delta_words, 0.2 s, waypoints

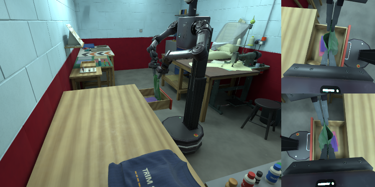R 142 503 1537, 2 87 -49, -93 -16 -32, 3. L 177 503 1452, -31 89 32, 90 18 39, 3. Base. Camera 1463, 0 42 91, 100 0 0

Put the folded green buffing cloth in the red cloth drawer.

R left 11 down 3 near 3 tipaway 0 close 3 L left 12 down 4 near 4 close 3 B500500500
